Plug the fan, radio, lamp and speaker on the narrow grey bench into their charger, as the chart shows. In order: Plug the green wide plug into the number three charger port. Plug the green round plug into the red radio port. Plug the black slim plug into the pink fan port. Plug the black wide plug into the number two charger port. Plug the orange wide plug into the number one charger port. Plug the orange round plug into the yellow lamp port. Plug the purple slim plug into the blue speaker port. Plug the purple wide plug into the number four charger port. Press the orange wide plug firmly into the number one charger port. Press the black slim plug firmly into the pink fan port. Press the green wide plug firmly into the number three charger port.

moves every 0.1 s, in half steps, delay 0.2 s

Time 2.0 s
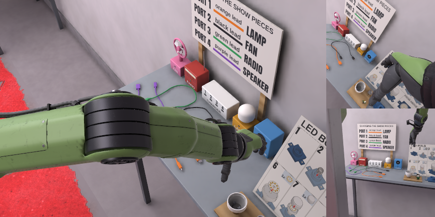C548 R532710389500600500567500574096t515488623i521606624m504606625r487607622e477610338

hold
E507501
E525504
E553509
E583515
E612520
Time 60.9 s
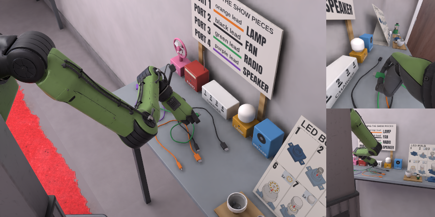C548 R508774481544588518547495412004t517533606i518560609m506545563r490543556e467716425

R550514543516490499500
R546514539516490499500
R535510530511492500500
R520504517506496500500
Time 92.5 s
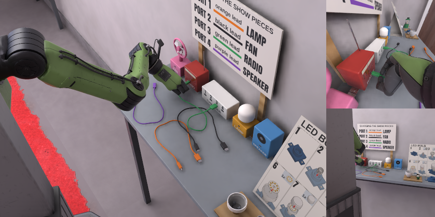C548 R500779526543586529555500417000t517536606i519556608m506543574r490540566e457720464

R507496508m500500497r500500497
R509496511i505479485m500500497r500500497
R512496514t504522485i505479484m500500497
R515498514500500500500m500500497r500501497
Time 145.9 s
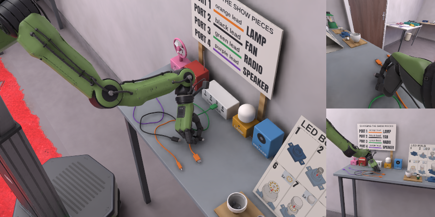C548 R510779463541588475452498412002t518534606i519557608m507544564r490542556e439722466

R500480500
R498496500
hold
hold
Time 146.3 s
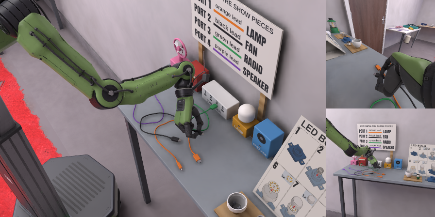C548 R509774463541587473452495412002t518534606i519557608m507545563r490543556e439720464

hold
R492490501498494498500
R479480504494488497500
R467474504492478497500
R457472503492470497500
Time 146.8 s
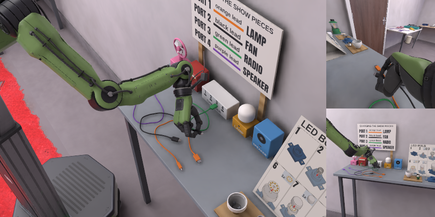C548 R508772463543586473456494411002t518534606i519557608m507545563r490543556e437721461

R451470505492466497500t500503498i500495497
R449468504492462497500t500504498
R447466506492458499500t500505498i501493496
R443462508490454501500t500506497
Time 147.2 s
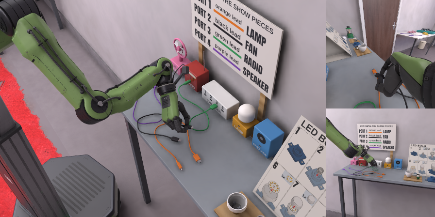C548 R498765464551584480479490403002t518534606i518557608m507545563r490543556e430718446

R437456509488450503500t501507497i502492495
R435454509487450507500t501508496i502491494r500500499
R445462508487458507500
R461474508489470507500t501509496i502490494
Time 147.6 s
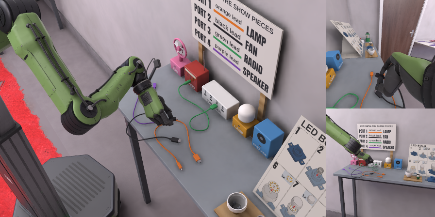C548 R485756466554584493515482403002t518534606i519557608m507545563r490543556e427704430

R479486506493484505500m500500499
Rt500508497i501491495
Rt500505499i499494497
Rt501504499i499495498
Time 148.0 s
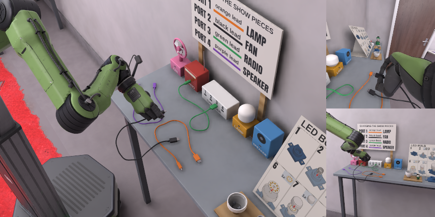C548 R479752467552585496530477407002t518534606i520557608m507545563r490543555e429697426

Ri501495497m500500501r500500501
B500500504
B500500516
B500500531
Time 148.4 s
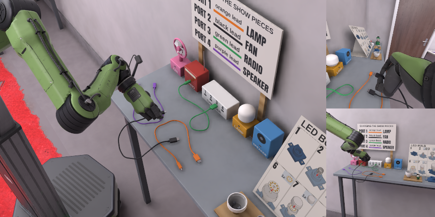C548 R479752468552585496530478407002t518534607i519557608m507545563r490543556e429697426

B500500545
R501500504 B500500557
B500500566
B500500571
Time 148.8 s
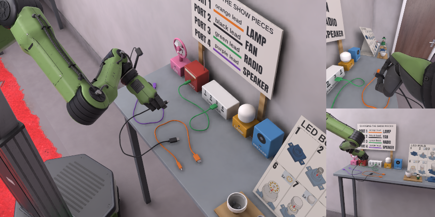C548 R483752485552585503541478412002t518534607i519557608m507545563r490543556e438697437

B500500573
B500500572
B500500569
B500500561
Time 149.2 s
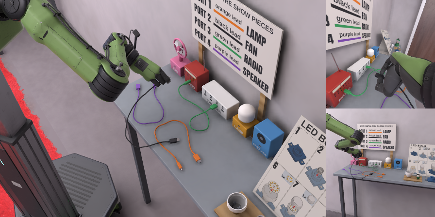C548 R483752516550585514559478423002t518534607i519557608m507545563r490543556e449698460

B500500551
B500500539
B500500525
B500500510
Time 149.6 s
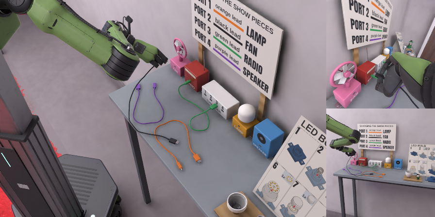C548 R480752538547586521571478433002t518534607i519557608m507545563r490543556e455698477

R500500497
hold
hold
hold
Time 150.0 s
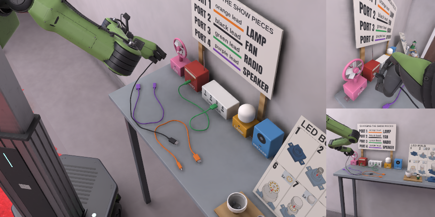C548 R479752540547585522572478434002t518534607i519557608m507545563r490543556e455697479

hold
R499520502504506505500t501507497i501493496m500500501
R500542503507512510500t501510495i502490494
R499560504509518514500m499500500
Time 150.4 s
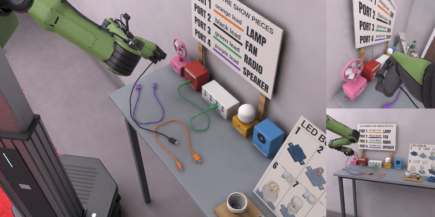C548 R479754540546586522571479433002t518534607i519557608m507545563r490543556e454699479

R500572507511520515500m500500499
R505576511509520514500i500489494
R511570513506516512500t502512494i501487492
R517552515503510510500t502515493i502486491r500500499
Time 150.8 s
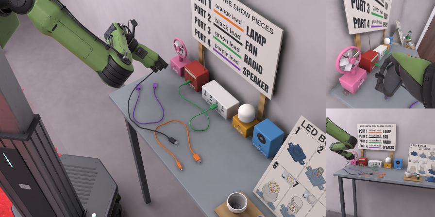C548 R479769542540589522562491422002t518534606i519557608m506545563r490543556e445712480

R519534514t503517491i504484489
R513516509t502519489i504482487
Rt502518490i504483488
R500498500t502514493i503487491m500501499r500501499
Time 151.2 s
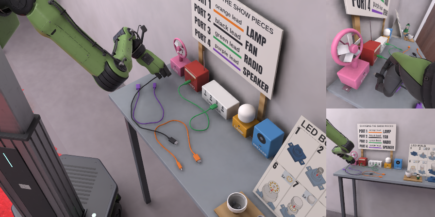C548 R483777544537590522559495419002t518534607i518557608m507545563r490543555e442718484

Rt501510495i502489493
Rm500500499
Rr500500501
hold
hold
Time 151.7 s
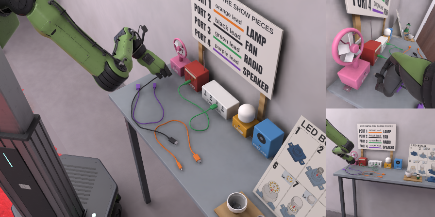C548 R483777544537590522559495420002t518534607i518557608m507545562r490544555e442717484

hold
R499500502500500500500
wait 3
R508502513499496502500
R515504523500492503500
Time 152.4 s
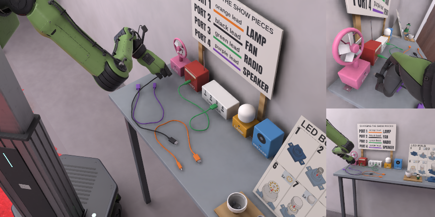C548 R483777545537590522559495420002t518534607i519557608m507545562r490544556e442718484

R516504522500492503500
R513504512500496500500
R510500507
R506500505
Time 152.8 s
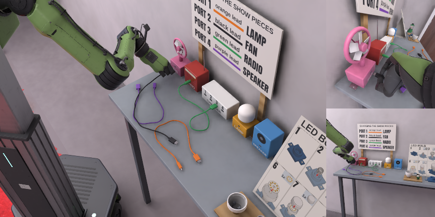C548 R486778549535591523563496422002t518534607i519557608m507545562r490544556e443718487

hold
hold
R500500500
hold
hold
